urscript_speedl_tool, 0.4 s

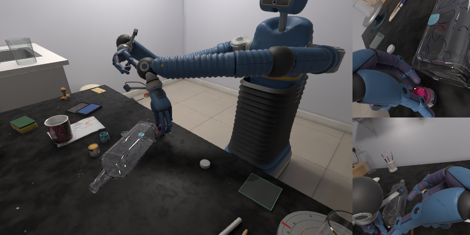R -182 237 811, 65 46 -61, -66 -8 -75, 40, tips 16 2 143, 15 81 142, 6 35 81, -9 31 70. L -69 423 649, 3 100 0, -52 1 85, 47, tips 15 -10 144, 24 -73 142, 6 -73 142, -9 -32 68. Camera 459, -1 50 86, 100 1 0

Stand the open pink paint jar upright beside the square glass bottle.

speedl(in_tool([0.000, 0.000, 0.000, 0.00, 0.00, 0.00]), a=5) # right
rq_move(167) # right
set_thumb([0.000, 0.000, 0.000]) # right
set_index([0.000, 0.000, 0.000]) # right
set_middle([0.000, 0.000, 0.000]) # right
set_ring([0.000, 0.000, 0.000]) # right
speedl(in_tool([-0.004, -0.003, -0.064, 0.00, 0.00, 0.00]), a=5) # left
rq_move(151) # left
set_thumb([0.000, 0.000, 0.000]) # left
set_index([0.000, 0.000, 0.000]) # left
set_middle([0.000, 0.000, 0.000]) # left
set_ring([0.000, 0.000, 0.000]) # left
